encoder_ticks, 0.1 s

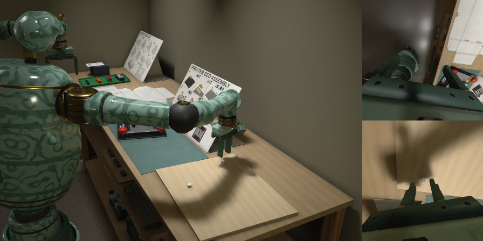R joints 99 76 -96 79 -119 99 -104, 477 -554 60, 0 1 -100, -97 24 1, 36. L joints 143 55 -118 108 149 -109 135, 463 285 239, 0 0 -100, 78 -62 0, 110. Torso joints 258. Base. Camera -618 -1026 720, 78 47 -41, 52 -85 1
3172,2917,960,2943,696,3175,861,36,3671,2669,702,3281,3741,806,3581,110,258,0,0,2048

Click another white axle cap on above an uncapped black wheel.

3146,2915,962,2943,711,3136,879,36,3671,2669,702,3282,3741,806,3581,110,258,0,0,2048
